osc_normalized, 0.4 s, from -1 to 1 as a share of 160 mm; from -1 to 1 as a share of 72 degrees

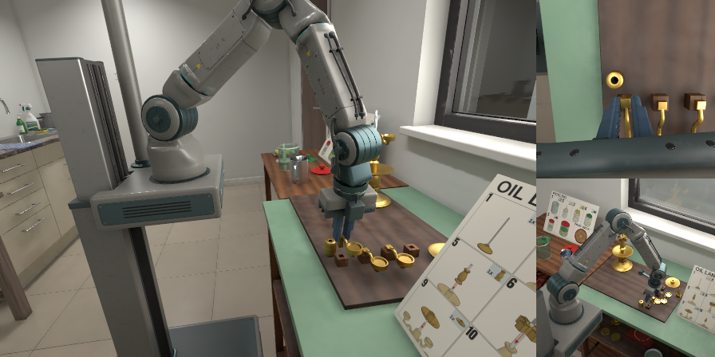R 444 -234 85, -2 22 -98, 100 6 0, 13. Base. Camera 224 -772 422, 10 94 -32, 99 -13 -6

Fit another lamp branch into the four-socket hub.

[0.108, 0.506, 0.294, -0.008, -0.004, 0.379, 0.99, 0.000, 0.000, 0.000]
